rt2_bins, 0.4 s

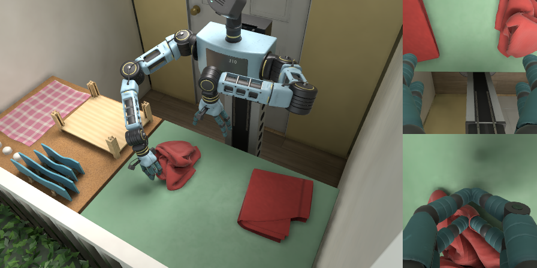R 541 -146 59, 7 32 -95, -19 -93 -32, 0, tips 19 -3 131, 19 6 132, -19 7 130, -19 -8 130. L 402 87 371, 0 0 -100, 0 -100 0, 112, tips 19 66 131, 19 -66 131, -19 -66 131, -19 66 131. Base. Camera 1150 541 1282, -56 -38 -74, -51 86 -6

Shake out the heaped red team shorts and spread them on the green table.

0 127 129 156 112 126 115 255 128 128 128 128 128 128 128 128 128 128 128 128 128 128 128 128 128 128 0 128 128 128 128 128 128 128 128 128 128 128 128 128 128 128
